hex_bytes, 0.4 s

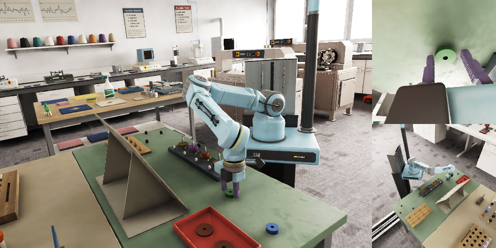R 120 463 724, 0 100 1, -53 0 85, 48. Base. Camera 481, -2 29 96, 100 8 0

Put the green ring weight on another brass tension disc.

7FE82081280080080055E800800800
